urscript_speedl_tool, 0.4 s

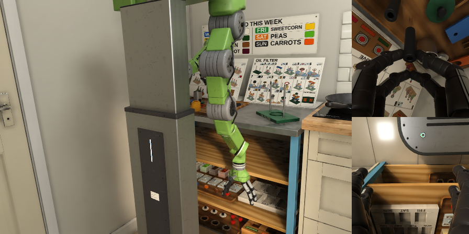R 264 733 1222, 0 100 0, -78 0 63, 126, tips 18 -74 147, 18 74 147, -18 74 147, -18 -74 147. L 188 248 1815, -7 91 42, -98 0 -17, 13, tips 18 14 147, 18 -16 147, -18 -6 144, -18 6 144. Base. Camera 1247, -1 25 97, 100 6 0

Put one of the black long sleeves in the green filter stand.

speedl(in_tool([0.000, 0.000, 0.000, 0.00, 0.00, 0.00]), a=5) # right
rq_move(0) # right
set_thumb([0.000, 0.000, 0.000]) # right
set_index([0.000, 0.000, 0.000]) # right
set_middle([0.000, 0.000, 0.000]) # right
set_ring([0.000, 0.000, 0.000]) # right
speedl(in_tool([0.115, -0.070, -0.194, 0.06, -0.01, 0.11]), a=5) # left
rq_move(255) # left
set_thumb([0.000, 0.000, 0.000]) # left
set_index([0.000, 0.000, 0.000]) # left
set_middle([0.000, 0.000, 0.000]) # left
set_ring([0.000, 0.000, 0.000]) # left
set_base([0.000, 0.000, 0.000])
